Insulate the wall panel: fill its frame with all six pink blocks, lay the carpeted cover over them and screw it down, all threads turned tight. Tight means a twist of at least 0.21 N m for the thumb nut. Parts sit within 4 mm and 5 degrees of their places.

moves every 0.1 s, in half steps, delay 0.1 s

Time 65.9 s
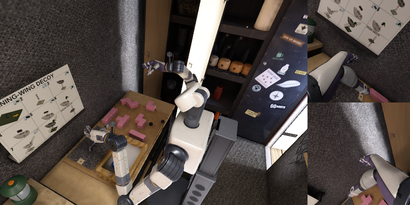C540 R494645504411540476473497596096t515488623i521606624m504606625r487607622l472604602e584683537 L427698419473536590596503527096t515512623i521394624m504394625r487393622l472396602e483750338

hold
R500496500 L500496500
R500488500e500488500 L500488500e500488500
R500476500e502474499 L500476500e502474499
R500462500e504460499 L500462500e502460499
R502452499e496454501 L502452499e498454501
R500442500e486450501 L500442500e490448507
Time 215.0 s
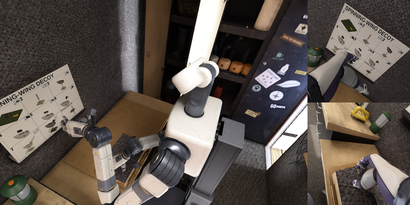C540 R462745373500600500407500464030t515521624i524571626m506562622r490543556l478542551e547720431 L416654393473536589596503528096t515512623i521394624m504394625r487393622l472396602e471706312

R471506492m501513504
R468504507m500513504
R469504516m500509502
R474502525
R480502530m498501500
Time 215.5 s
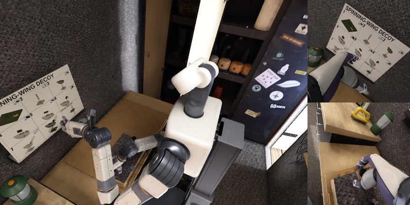C540 R457746370500600500407500463037t515521624i524571625m508576627r490543556l478542551e542719429 L416654393473536590596503528096t515512623i521394624m504394625r487393622l472396602e471706312

R486502534m498496499
R488502534m498493499
R491502535m498491498
R497502535i498495499m498492498
R506502534i498491499m499495498
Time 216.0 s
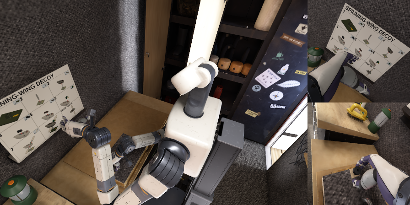C540 R453746377500600500407500463040t515521624i525578626m506574626r490543556l478542551e541718433 L416654393473536590596503528096t515512623i521394624m504394625r487393622l472396602e471706312

R516502531i498488499m501498500e515502529
R518502524i498487499
R512502516i499487498
R505500509i499490498
R500500503i500494499
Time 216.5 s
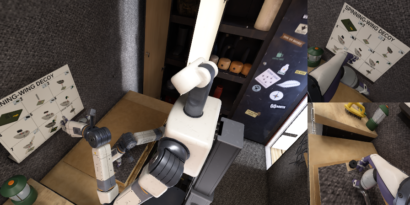C540 R455746383500600500407500464033t515521624i523570625m506570625r490543556l478542551e543718438 L416654393473536589596503527096t515512623i521394624m504394625r487393622l472396602e471706312

Ri500498500
Ri501506501m500502500r500500503l500500502
Ri501508501r500499504l500499504
Ri501507501m500502500l500499503
R499500496i501504500l500499502
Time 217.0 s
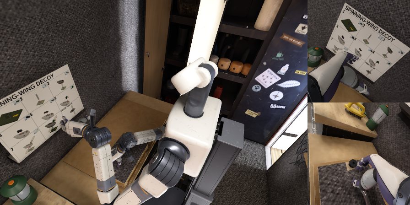C540 R455746384501600500407501463033t515521624i523569625m506571625r490543559l478541553e543718438 L416654393473536589596503527096t515512623i521394624m504394625r487393622l472396602e471706312

R500502490i501503500r500500502l500500502
R507502490
R515500491498500501500r500500502
R523500485l501499501
R526500478r500499501
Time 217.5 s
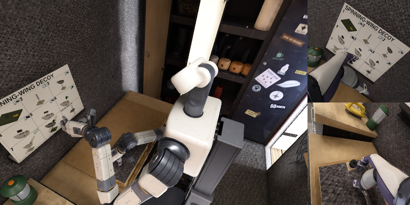C540 R455746383500600500407500464036t515521624i523574625m506572625r490542562l478541556e544718437 L416654393473536589596503527096t515512623i521394624m504394625r487393622l472396602e471706312

R524500466
R521500459i502500501r500499501l500499501
R521500451i504499501
R521500446i506501501
R512502450i506510502
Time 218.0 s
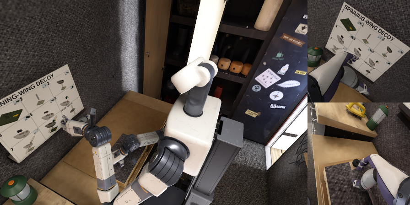C540 R459746380500600500406500466031t515521624i520564624m506571625r490541563l478539558e547719435 L416654394473536589596503527096t515512623i521394624m504394625r487393622l472396602e471706312

R501506452i505511502m501506502
R488510464i502505500m502512504
R479510476i499500499m502516505
R474510489i497498499m502518506e471494495
R470508500m501520506e465490510
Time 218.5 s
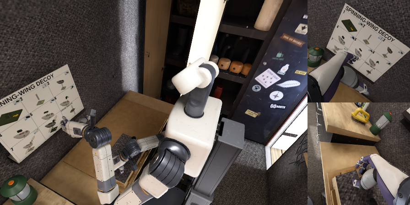C540 R460746370499600499407499464031t515521624i526574626m506561621r490541563l478539558e545719429 L416654393473536589596503528096t515512623i521394624m504394625r487393622l472396602e471706312

R467508513m500516504e464488522
R470502520e469488526
R481500525m499495499r500500501l501500501
R488498527m499491498r500500502
R491500527m499491498l500500501
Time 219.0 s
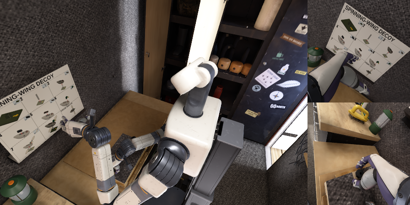C540 R453747373500600500407500463041t515521624i523573625m507581627r490541564l478539558e538717433 L416654393473536589596503527096t515512623i521394624m504394625r487393622l472396602e471706312

R489500529l500500501
R493502530
R499502531i500497500
R511500527i500497500
R517500522i500497500
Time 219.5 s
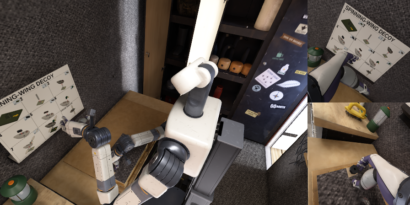C540 R452747379500600500407500463037t515521624i524574625m506572625r490541565l479539559e538717438 L416654393473536590596503527096t515512623i521394624m504394625r487393622l472396602e471706312

R512502516
R503500510i500496500
R499500506
hold
Ri500501500r500499501
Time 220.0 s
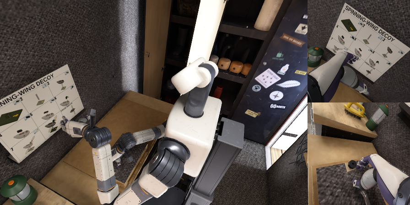C540 R454747383500600500407500463035t515521624i524570626m506572625r490541565l479539559e540717441 L416654393473536590596503527096t515512623i521394624m504394625r487393622l472396602e471706312

Ri500502500
hold
R504500499
R512500496
R521500494
R524500495
R525500490
